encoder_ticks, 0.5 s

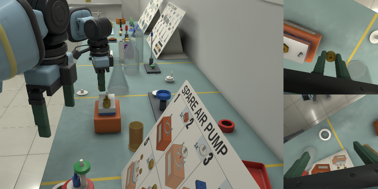R joints 152 1 -87 76 -63 99 -101, 456 63 208, 0 0 -100, 0 100 0, 110. L joints 17 109 22 110 109 -88 50, 429 454 93, 0 -1 -100, -42 91 -1, 23. Torso joints 318. Base. Camera 695 -375 494, -13 88 -45, 99 15 2
3772,2057,1057,2918,1334,3178,895,110,2238,3289,2301,3295,3291,1044,2620,23,318,0,0,2048

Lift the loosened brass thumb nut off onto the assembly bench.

3772,2057,1057,2918,1334,3178,895,110,2202,3218,2299,3321,3210,1052,1984,0,318,0,0,2048
